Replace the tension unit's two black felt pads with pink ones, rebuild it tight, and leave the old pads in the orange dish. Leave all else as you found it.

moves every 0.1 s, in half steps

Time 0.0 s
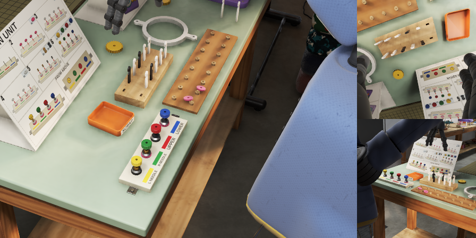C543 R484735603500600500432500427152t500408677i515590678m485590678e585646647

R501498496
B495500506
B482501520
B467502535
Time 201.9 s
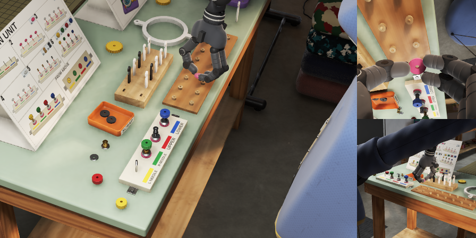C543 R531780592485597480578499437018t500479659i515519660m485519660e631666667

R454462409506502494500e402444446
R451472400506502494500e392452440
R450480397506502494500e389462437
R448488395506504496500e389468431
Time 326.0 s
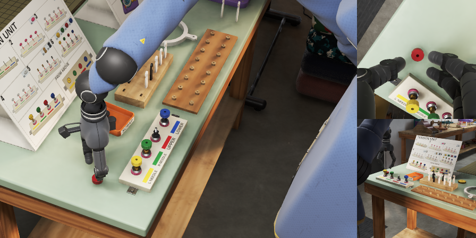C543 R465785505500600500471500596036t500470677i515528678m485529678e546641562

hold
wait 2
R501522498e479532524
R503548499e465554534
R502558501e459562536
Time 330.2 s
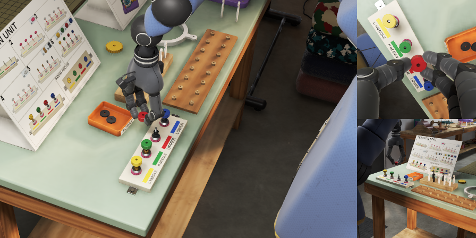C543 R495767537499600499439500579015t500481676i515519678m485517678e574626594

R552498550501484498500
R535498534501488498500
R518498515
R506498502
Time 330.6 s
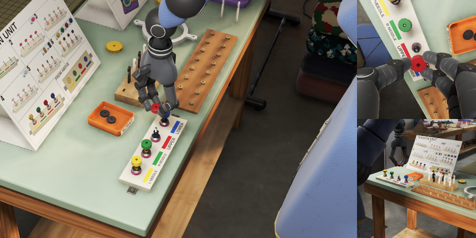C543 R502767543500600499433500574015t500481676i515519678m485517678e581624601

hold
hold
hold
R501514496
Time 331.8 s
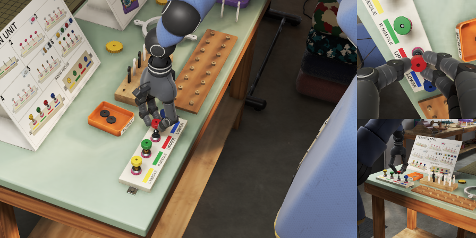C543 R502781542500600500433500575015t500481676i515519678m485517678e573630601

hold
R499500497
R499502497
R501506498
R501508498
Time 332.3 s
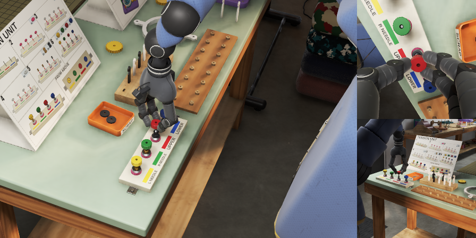C543 R502781543500600500433500575015t500481676i515519678m485517678e573631601

R501508498
R499506496
R501506496
R501508498
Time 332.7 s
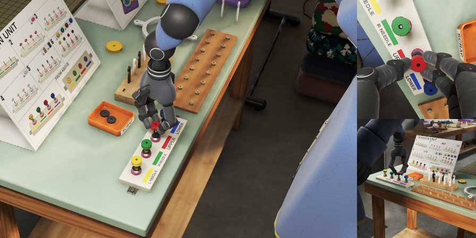C543 R502783542500600500433500575015t500481676i515519678m485517678e571632602

R501506498
hold
R499498497
hold
hold
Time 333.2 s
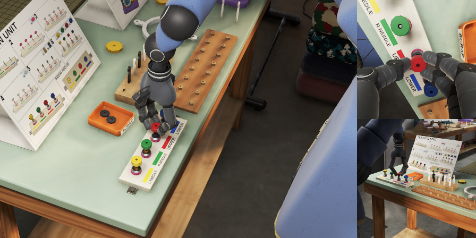C543 R502784543500600500433500575015t500480676i515519678m485517678e571632602

R499498497502542501500
R499498496502584501500e491520520
R497498497500602500500
R497498497500602500500e490528528
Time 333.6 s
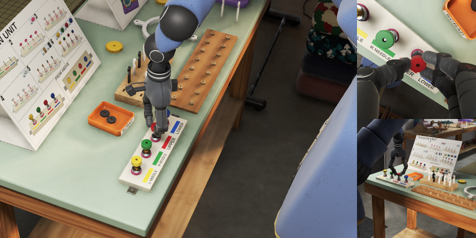C543 R502784542500600500476500597015t500480676i515518678m485517678e569636605

R499498497500602500500
R499498497500602500500e491528526
R499498497500602500500
R499498497502602501500
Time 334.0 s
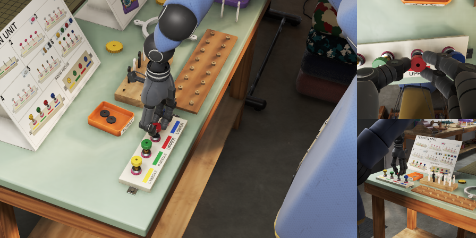C543 R501784542500600500557500582015t500480676i515518678m485517678e568641611

R498498499502602501500e488528521
R498498499500602500500
R498500499500602500500e490528522
R498498499500602500500
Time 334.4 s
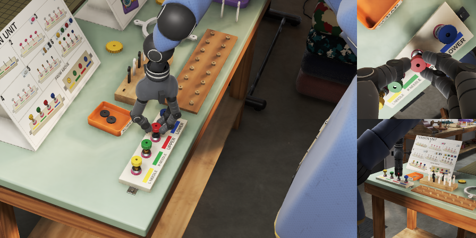C543 R501784543500600500598500521015t500480676i515518678m485517678e566647616

R500498500500598500500
R500500500500598500500e493528519
R500498500501598498500
R500498500503598499500
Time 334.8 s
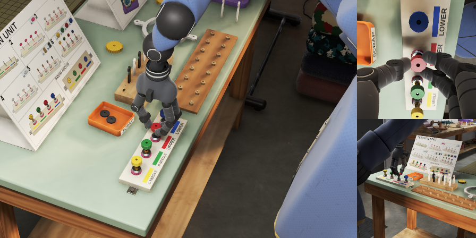C543 R501785543500600500587500451015t500480676i515518678m485517678e565652620

R500500500502598501500e491526518
R503498499500598500500
R503498499500598500500e495526520
R503500499500598500500
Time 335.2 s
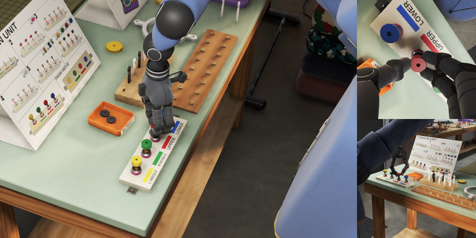C543 R501785544500600500533500406015t500481676i515519678m485517678e563658624

R503498499502596501500e493524514
R503498499500598500500
R503500497500598500500e493524513
R503500497500598500500
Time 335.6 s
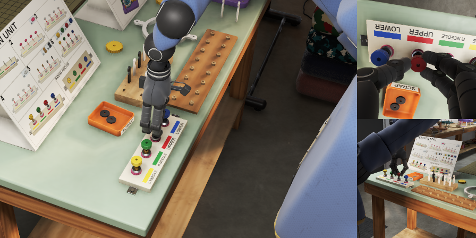C543 R502785544500600500463500407015t500481676i515519678m485517678e562663627

R501498496501598498500e492524510
R501498496500598500500
R501500496502598501500e494522511
R501500496500598500500
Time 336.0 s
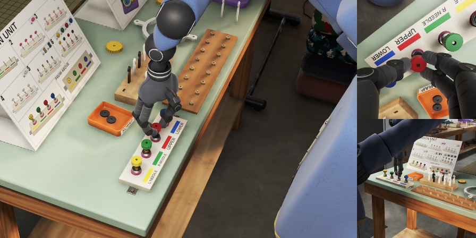C543 R502785543500600500411500455015t500481676i515519678m485517678e561667629

R501498496500598500500e495522509
R501498496500574500500
R499498496500536500500
hold
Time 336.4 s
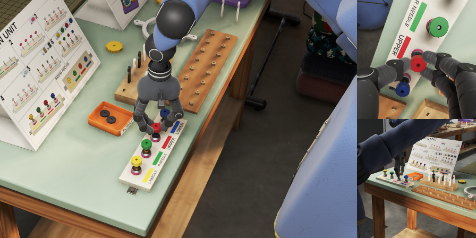C543 R502785543500600500400500496015t500480676i515518678m485517678e560670631

hold
Rt500507498i500495499m500495499e500490494
Rt500502500i500499500m500498500e504478489
R499498497502498501500t500499500i500501500m500501500e505472485
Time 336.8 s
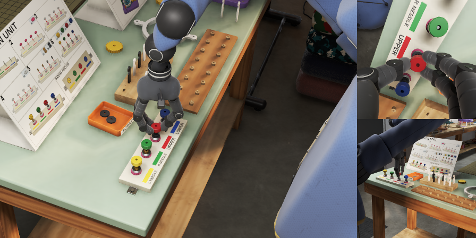C543 R502785543500600500400500496016t500479677i515519678m485517678e560669630

R499500497500492500500t500498500i500502500m500502500e508466484
R499498497500460500500t500497500i500504500m500504500e508472488
R501500498500424500500t500496500i500505500m500506500
R501498498500406500500t500495499i500505500m500507500e507482492
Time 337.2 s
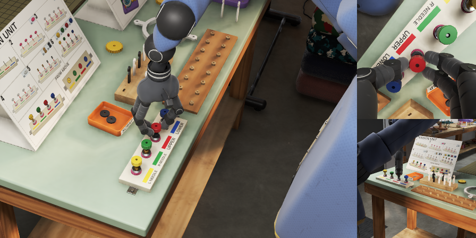C543 R502785543500600500405500468023t500476677i515522678m485521678e562663627

R501498498500402500500
R499496497500402500500t500498500e506480489
R499498497500408500500
R499498497500410500500e501494496
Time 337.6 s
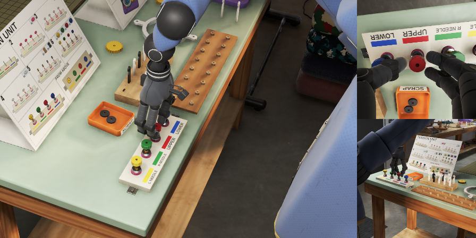C543 R502785543500600500456500410031t500472677i515525678m485526678e563658624

R501498498500410500500t500501500
R501498498500404500500
R499498497500400500500
R499498496500400500500e503480484
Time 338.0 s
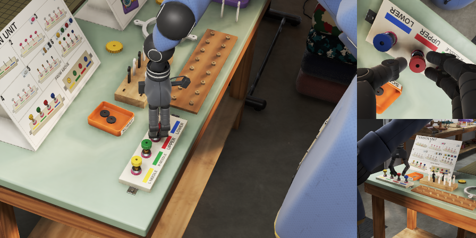C543 R501785543500600500525500403030t500473677i515525678m485526678e564656623

R499496496500400500500
R501496496500400500500
R499498497500398500500e506478483
R499498497500398500500
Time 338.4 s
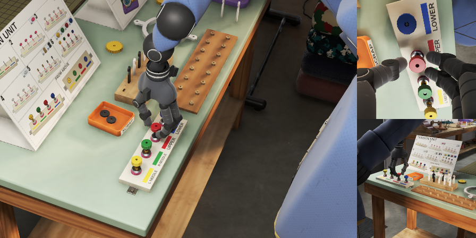C543 R501785543500600500579500438030t500473677i515525678m485526678e565651619

R499498496500400500500e505474479
R501498496499400502500
R501498496499400502500
R501498496500400500500e505478479
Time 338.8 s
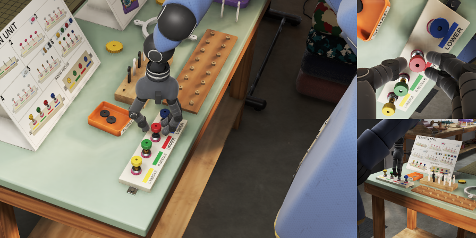C543 R501785543500600500599500517030t500473677i515525678m485526678e566646615

R501498496500400500500
R502498494500400500500e506474477
R501498496500398500500
R501496498500398500500
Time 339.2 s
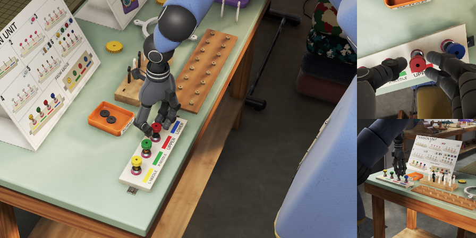C543 R501785542500600500568500573030t500473677i515525678m485526678e568639609

R503498499500400500500e508478477
R503498499500400500500
R503498497500400500500e508476473
R501496496500400500500
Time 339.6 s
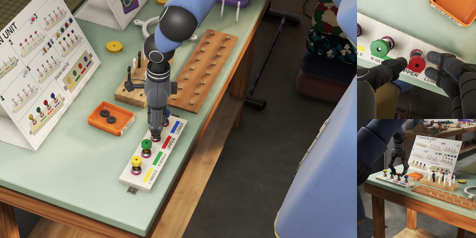C543 R502785543500600500492500600030t500473677i515525678m485526678e570634603

R501498496500400500500
R501498498500400500500e508480473
R502498501500428500500
R501498498500468500500
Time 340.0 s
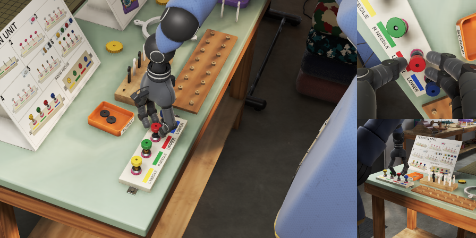C543 R502785543500600501438499578030t500473677i515525678m485526678e571630597

hold
hold
Rt500502500i500499500m500498500
R501496498t500505500i500495500m500494500
Rt500505500
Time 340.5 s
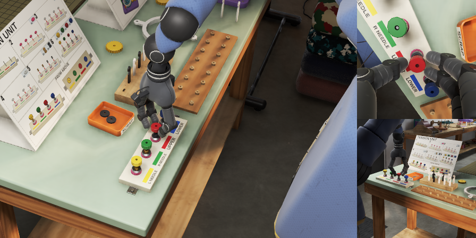C543 R502785543500600500437500578029t500474677i515525678m485525678e571630597

R501498498500502500500t500505500i500495500m500494500
Rt500501500i500495500m500494500
Ri500495500m500494500
Ri500501500m500494500
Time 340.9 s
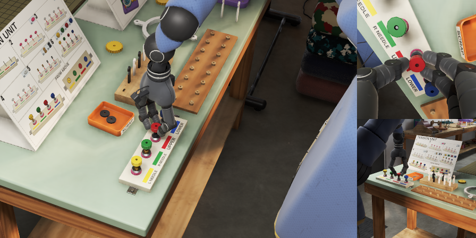C543 R502785543500600500438500578019t500477677i515519678m485517679e571630598

R501498496500502500500t500504499i500499499m500498499
Rt500508497i500496498m500496497
R501498496500508500500t500509497i500494498
R499498496500542500500m500494498
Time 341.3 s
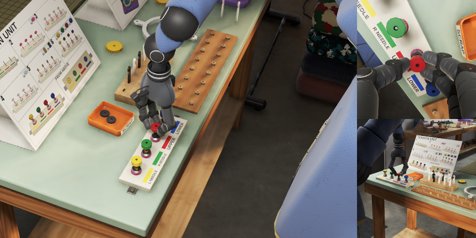C543 R502785543500600500443500582017t500479676i515519678m485517678e571630598

R499498497500578500500e491518524
R499498497500598500500m500493498
R499498497502602501500t500508497i500494498
R499498497502600501500t500509497m500493497e490526528
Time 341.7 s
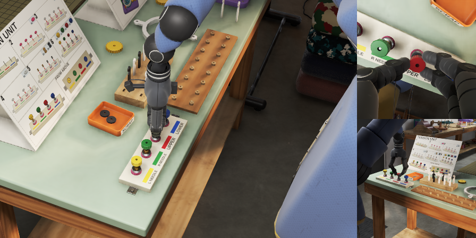C543 R502785543500600500510500600016t500479677i515518678m485516678e570634604

R499498497500602500500t500510496i500494498m500492497
R499498497500602500500e492528527
R499498497500602500500
R501498498502600501500
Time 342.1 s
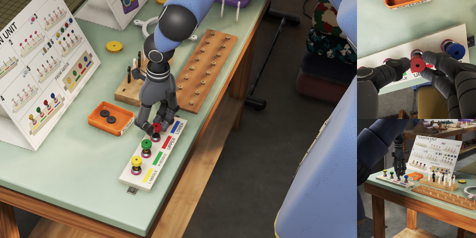C543 R501785543500600500575500567016t500479676i515518678m485516678e568640610

R500498500502600501500e489526524
R501498498500602500500
R501498498500602500500e492526523
R501498498500600500500
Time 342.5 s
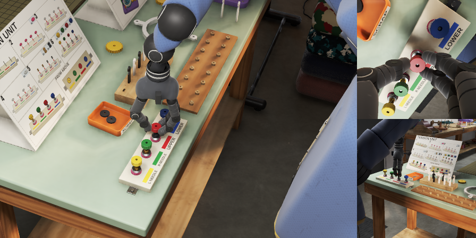C543 R501785543500600500600500508016t500479676i515518677m485516678e567645615

R501498498501602498500e491526520
R501498498500602500500
R503498499500602500500
R503498499500602500500e493526519
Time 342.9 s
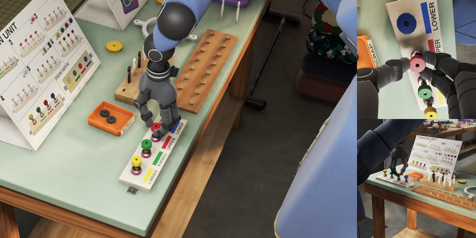C543 R501785543500600500578500438016t500479676i515518678m485516678e565651620

R503498499501602498500
R503498497503600499500
R503498497502600501500e492528516
R503498497500600500500
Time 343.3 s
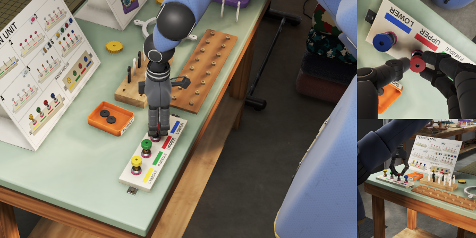C543 R501785543500600500515500401016t500479676i515518677m485516678e564656623

R503498497500596500500e495524515
R501498496500596500500
R501498496500598500500e493524513
R501498496500596500500
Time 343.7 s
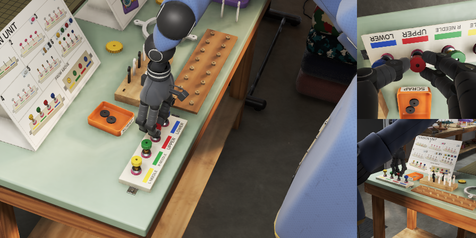C543 R502785543500600500440500420016t500479676i515518677m485516678e563661626

R501498496500596500500
R501498496500598500500e492524510
R501498496501598498500
R501498496501590498500
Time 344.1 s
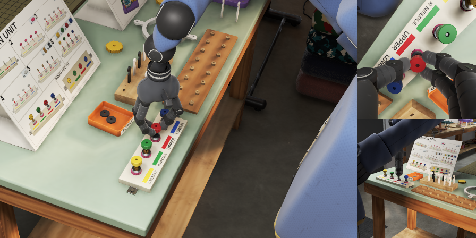C543 R502785543500600500404500471016t500479676i515518677m485516678e561666628

R501498496500556500500
R501498496502520501500
R501498496502504501500
Re502496501
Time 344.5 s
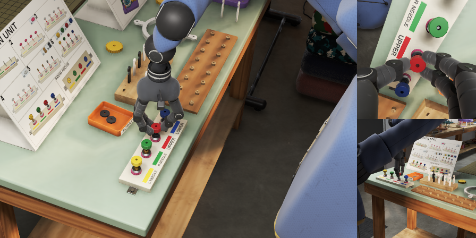C543 R502785543500600500400500496015t500479676i515518677m485516678e560668629

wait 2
Rt500507498i500495499m500494498
Rt500502499i500498499m500498499
R501496498500498500500t500499500i500501500m500501500
R501496498500492500500t500498500i500502500m500502500
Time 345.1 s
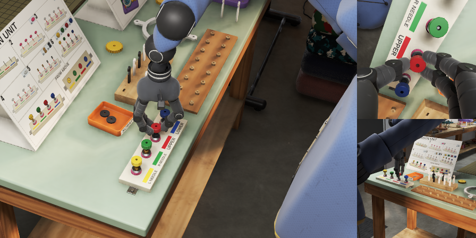C543 R502785543500600500400500495017t500478676i515519678m485517678e561667629

R499496497500460500500t500497500i500503500m500503500
R499498497500424500500t500496500i500504500m500504500e506486496
R501498498500408500500t500495500i500505500m500508500
R501498498500404500500t500498500m500506500e507480492
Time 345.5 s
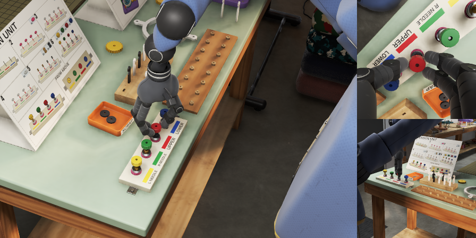C543 R502785543500600500413500452026t500474676i515523678m485522678e562664628

R499498497500404500500t500499500
R499498497500402500500e506480489
R499498497500404500500i500501500
R499498497500404500500e507480487
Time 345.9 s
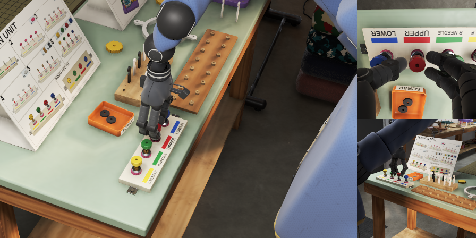C543 R502785543500600500465500406030t500473676i515525678m485526678e563660625

R499498497500400500500
R499496496500398500500e505476485
R501498498500400500500
R499496497500400500500e505476485
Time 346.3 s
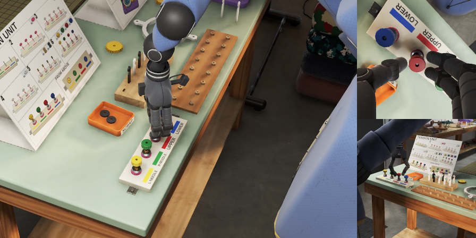C543 R501785543500600500538500407031t500473676i515526678m485526678e564655622

R501498498500400500500
R499498496500398500500e506476483
R499498496500400500500
R499498496499400502500e507478481
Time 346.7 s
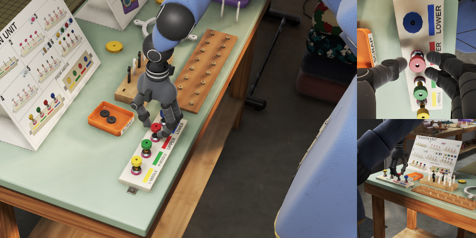C543 R501785543501600500590499457031t500473676i515526678m485526678e565649618

R501496496499400502500
R503498497500400500500
R501498496500400500500e505476479
R501498496500398500500
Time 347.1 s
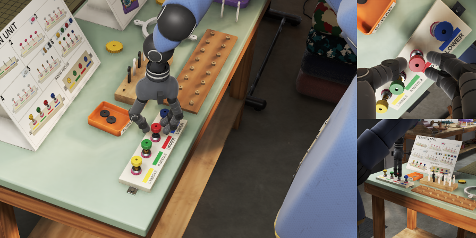C543 R501785543500600500598500520031t500473676i515526678m485526678e567644613

R501496496500400500500
R501498496500402500500e507478479
R501498498499400502500
R503498497499398502500e509476476
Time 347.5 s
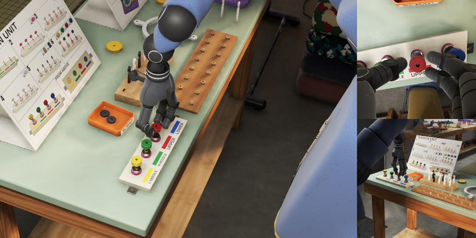C543 R501785543500600500550500586031t500473676i515526678m485526678e569638608

R503498497500400500500
R503498497500400500500
R501498498500400500500e507478475
R501498498500400500500
